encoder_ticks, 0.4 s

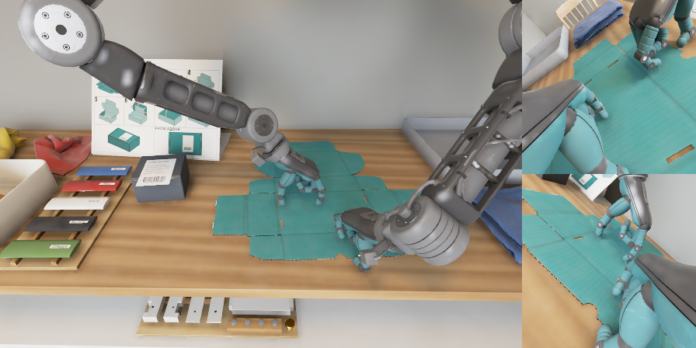R joints -32 17 -92 58 -87 -76 131, -163 -62 1, 15 4 -99, 97 21 15, 29, tips 16 17 107, 16 78 108, 6 44 74, -10 40 66. L joints -21 32 -69 97 13 -27 -34, -11 8 15, -1 1 -100, 6 100 1, 49, tips 14 -4 123, 15 -91 124, 6 -44 75, -10 -40 66. Torso joints 590. Base. Camera -566 145 471, 83 -6 -55, -8 -100 -1
1685,2244,1000,2712,1057,1181,3539,29,16,17,107,16,78,108,6,44,74,-10,40,66,1814,2410,1266,3153,2196,1735,1661,49,14,-4,123,15,-91,124,6,-44,75,-10,-40,66,590,0,0,2048

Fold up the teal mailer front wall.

1692,2257,1005,2736,1062,1189,3527,29,15,17,107,16,78,108,6,44,75,-10,40,65,1824,2399,1262,3115,2199,1746,1654,34,13,-16,123,16,-82,125,6,-44,75,-10,-40,66,589,0,0,2048
